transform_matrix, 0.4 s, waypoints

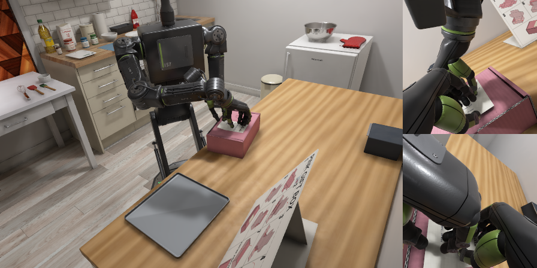R 462 132 937, 0 3 -100, -27 96 3, 25, tips 16 27 124, 21 67 126, 4 68 125, -12 68 121, -28 70 110. L 418 83 951, 39 7 -92, -75 -55 -36, 16, tips 16 -31 124, 21 -62 125, 4 -63 126, -13 -62 122, -27 -65 109. Base. Camera 1320 -286 1519, -80 25 -55, 34 94 -7
right matrix: -0.964 -0.267 0.003 0.462 -0.267 0.963 0.030 0.132 -0.011 0.028 -1.000 0.937; gripper: 0.025; thumb: 0.016 0.027 0.124; index: 0.021 0.067 0.126; middle: 0.004 0.068 0.125; ring: -0.012 0.068 0.121; little: -0.028 0.070 0.110
left matrix: 0.534 -0.752 0.386 0.418 -0.830 -0.554 0.068 0.083 0.163 -0.356 -0.920 0.951; gripper: 0.016; thumb: 0.016 -0.031 0.124; index: 0.021 -0.062 0.125; middle: 0.004 -0.063 0.126; ring: -0.013 -0.062 0.122; little: -0.027 -0.065 0.109
base: 0.000 0.000 0.000

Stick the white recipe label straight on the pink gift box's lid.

right matrix: -0.963 -0.269 -0.002 0.462 -0.269 0.963 0.037 0.130 -0.008 0.036 -0.999 0.924; gripper: 0.029; thumb: 0.013 0.025 0.125; index: 0.021 0.066 0.126; middle: 0.004 0.067 0.125; ring: -0.012 0.068 0.122; little: -0.027 0.070 0.110
left matrix: 0.534 -0.753 0.385 0.421 -0.830 -0.554 0.067 0.084 0.163 -0.355 -0.921 0.951; thumb: 0.015 -0.032 0.124; ring: -0.012 -0.063 0.122
